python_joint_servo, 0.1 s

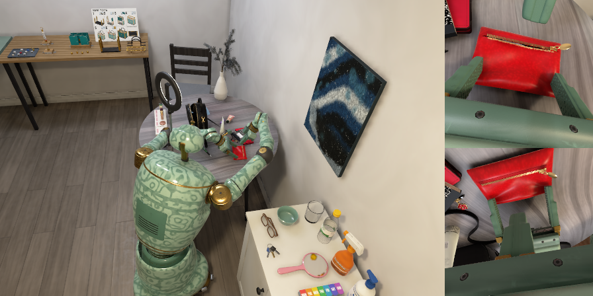R joints 136 20 -106 56 -79 111 56, 674 -102 95, -25 39 -88, -84 -54 0, 0. L joints 101 21 -73 101 -139 67 4, 652 -74 20, 41 -64 -65, -84 -54 -1, 93. Torso joints 47. Base. Camera -612 -643 1306, 65 34 -68, 51 -86 5
right.servo_j([2.370, 0.351, -1.849, 0.982, -1.373, 1.935, 0.980])
right.gripper.move(0.000)
left.servo_j([1.764, 0.364, -1.274, 1.770, -2.425, 1.161, 0.072])
left.gripper.move(0.093)
torso.move(0.047)
base.move(0.000, 0.000, 0.000)

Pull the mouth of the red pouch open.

right.servo_j([2.371, 0.350, -1.849, 0.981, -1.373, 1.937, 0.979])
left.servo_j([1.765, 0.364, -1.274, 1.771, -2.427, 1.164, 0.072])
left.gripper.move(0.095)
